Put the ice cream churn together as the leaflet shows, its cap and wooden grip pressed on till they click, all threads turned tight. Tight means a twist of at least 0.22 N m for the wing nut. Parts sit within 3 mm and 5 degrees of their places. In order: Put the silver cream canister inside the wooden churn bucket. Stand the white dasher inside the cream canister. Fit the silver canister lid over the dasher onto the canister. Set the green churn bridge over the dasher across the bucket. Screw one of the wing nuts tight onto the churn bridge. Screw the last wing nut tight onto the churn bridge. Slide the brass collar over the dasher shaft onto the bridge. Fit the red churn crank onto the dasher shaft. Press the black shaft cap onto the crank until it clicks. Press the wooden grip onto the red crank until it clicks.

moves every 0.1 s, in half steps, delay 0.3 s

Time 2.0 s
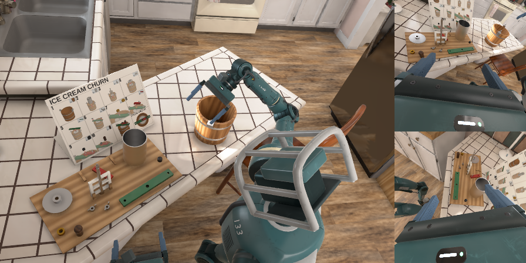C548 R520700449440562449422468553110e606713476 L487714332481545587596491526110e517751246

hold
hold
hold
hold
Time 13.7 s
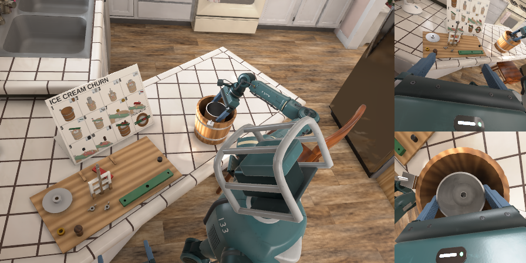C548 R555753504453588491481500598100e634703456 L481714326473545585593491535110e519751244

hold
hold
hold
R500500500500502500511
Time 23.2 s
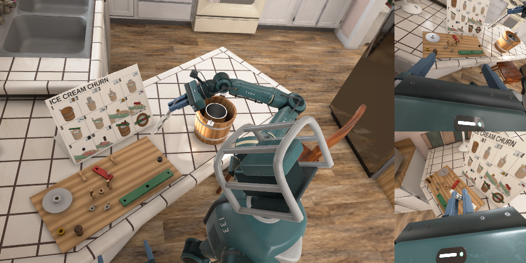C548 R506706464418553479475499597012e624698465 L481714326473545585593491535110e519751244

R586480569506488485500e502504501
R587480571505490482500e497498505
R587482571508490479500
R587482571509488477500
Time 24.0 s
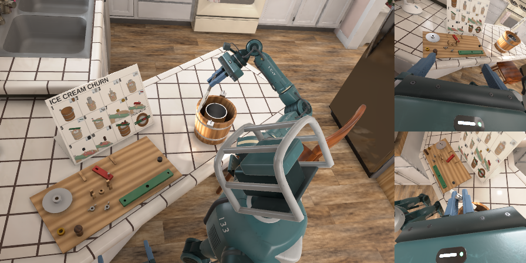C548 R544697493436572472459499591012e625696465 L481714326473545585593491535110e519750244

R521532519503498492500e512478486
R509532508e508490491
R503524502500500497500e506498495
R500518500
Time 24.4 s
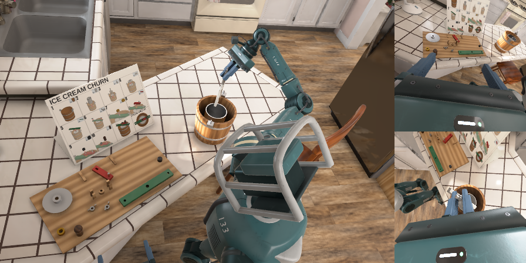C548 R554700502446580473455499589012e625690464 L481714326473545585593491535110e519751244

R500510500
R500506500
hold
hold
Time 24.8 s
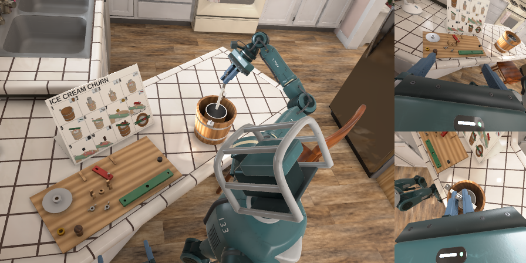C548 R555705503447581474455500589012e626690463 L481714326473545585593491535110e519751244

hold
R500512500
R500526500
R500532500500498500500
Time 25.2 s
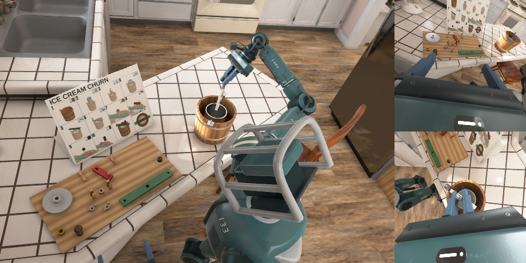C548 R555705503447581474455500589012e626690463 L481714326473545585593491535110e519751244

R500530500
R500528500
R500526500
R500532500
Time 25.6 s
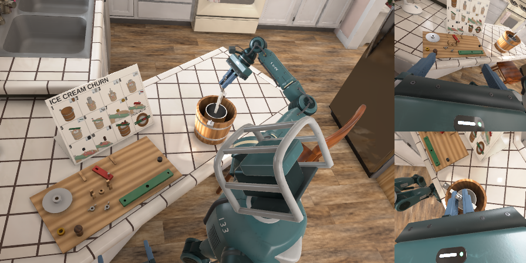C548 R555712503448581473454500589012e627692462 L481714326473545585593491535110e519751244

R502542501
R502554501
R500560500
R500564500
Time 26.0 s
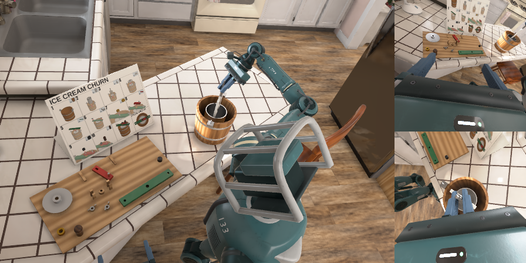C548 R555719503448581473454500589012e629693461 L481714326473545585593491535110e519751244

R500566500e504516498
R502564501e505518496
R502558501e505516496
R500546500
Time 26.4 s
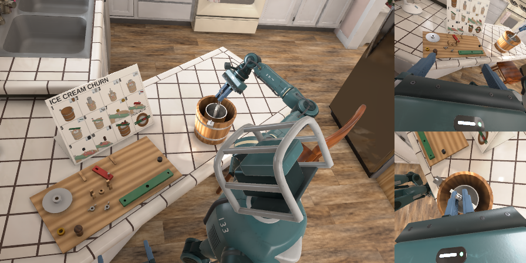C548 R554733503448581473454500589012e630696460 L481714326473545585593491535110e519751244

R500532500
R500522500
R500514500
hold
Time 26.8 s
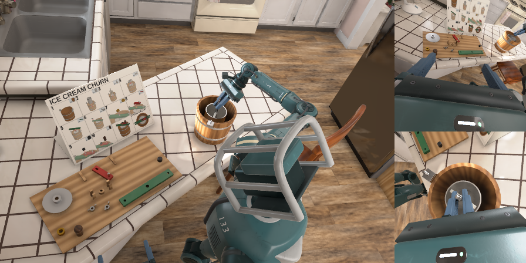C548 R555744503448581473454500589012e630698460 L481714326473545585593491535110e520750244

hold
hold
R500502500500500500540
R500502500500500500540
R500500500500500500540
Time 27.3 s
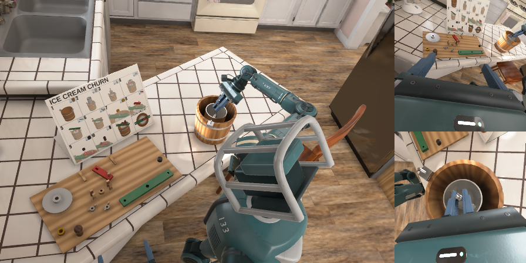C548 R554746503448581473454500589012e630699460 L481714326473545585593491535110e519750244

R500500500500500500540
R500500500500500500533
hold
hold
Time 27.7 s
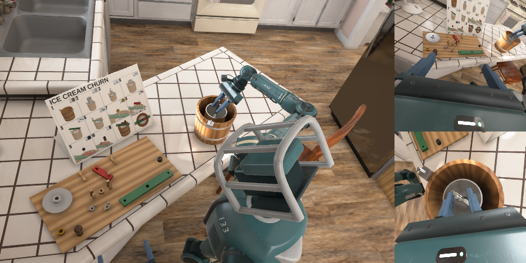C548 R554746503448581473454500589040e630699460 L481714326473545585593491535110e519750244

hold
hold
hold
hold
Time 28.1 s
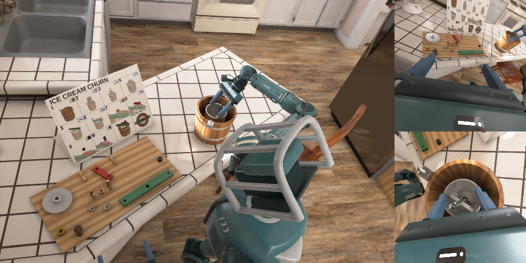C548 R554746503448581473454500589069e630699460 L481714326473545585593491535110e519750244

hold
R500484500
R500468500
R498448496
R491436492500502500482
R474448482
R454472468500502500500
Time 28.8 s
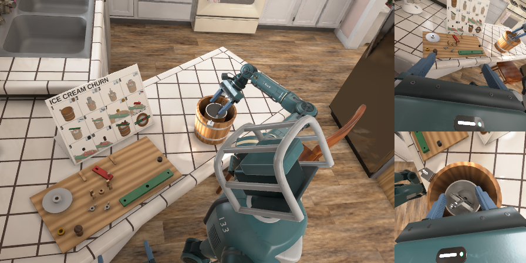C548 R554741503448581473454500589069e631697460 L481714326473545585593491535110e519750244

R431496452500502500500e493502507
R417510440500504500500e486502512
R410516437499504502500e479502520
R410516437499504502500
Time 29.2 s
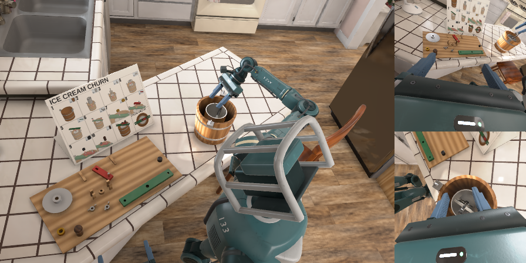C548 R547732498447581474456500590051e629695461 L481714326473545585593491535110e519751244

R411516436499504502500
R412516437500506500500
R411516438
R410516437499504502500
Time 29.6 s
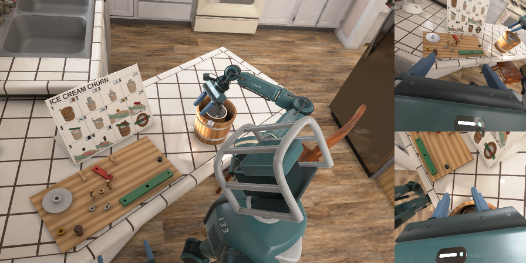C548 R528736484447581476458500591051e624695466 L481714326473545585593491535110e519750244

R411516436500506503500
R411516436
R411516436499504502500
R411516438499506502500
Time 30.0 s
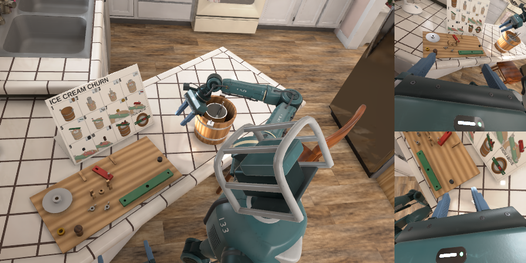C548 R509739471446581477462500592051e611694474 L481714326473545585593491535110e519750244

R411516438500506500500
R411516436500504500500
R411516436499504502500
R411516438500506503500
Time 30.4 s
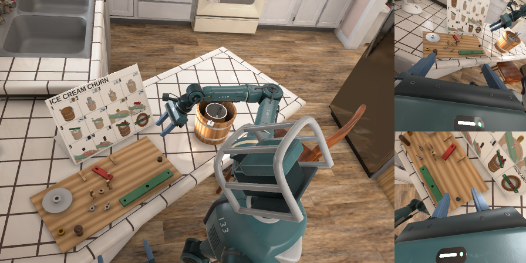C548 R489743457444580479465500594051e591699481 L481714326473545585593491535110e519750244

R411516438502506501500e387524494
R412516437500504500500
R410514437500504500500
R412516437499506502500
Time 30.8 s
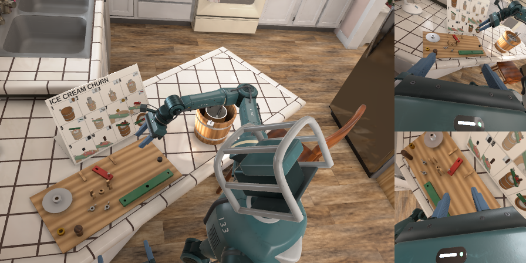C548 R470746443443580481468500595051e567705481 L481714326473545585593491535110e519751244

R412518437500506503500
R412518437502504501500
R411516438500504500500
R411516438500506500500
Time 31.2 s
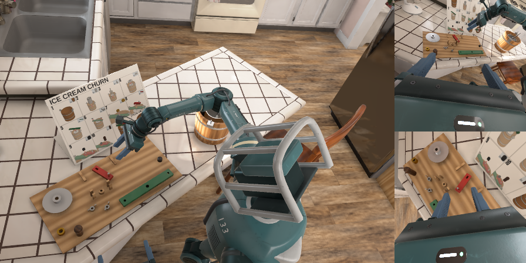C548 R450750429442580483472500596051e544710475 L481714326473545585593491535110e518751244

R411518438
R411518438500504503500
R411516438500506503500
R413516439
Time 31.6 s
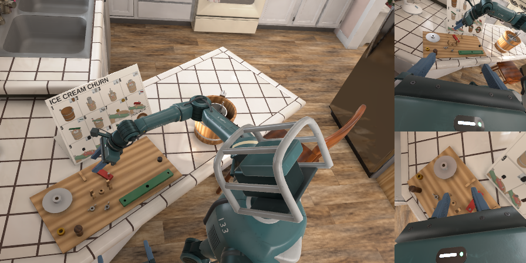C548 R431753414442580485475500597051e524713461 L481714326473545585593491535110e518751244

R420518444500504500500
R428522453499504502500
R450530467
R471536482502502501500
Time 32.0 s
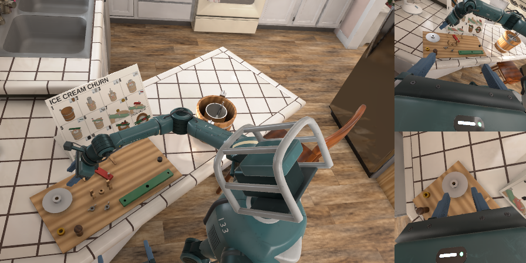C548 R413757401441580487478500597051e509714442 L481714326473545585593491535110e518751244

R485538494
R494536498
R499528502
R500518503
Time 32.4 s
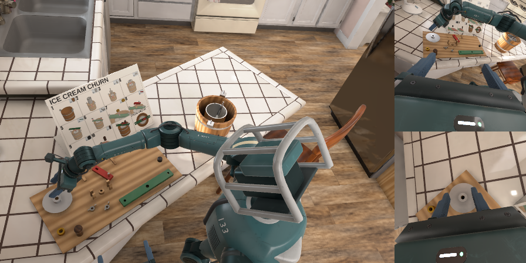C548 R403764394441580488480500598051e504717430 L481714326473545585593491535110e519751244

hold
R500504500
hold
hold
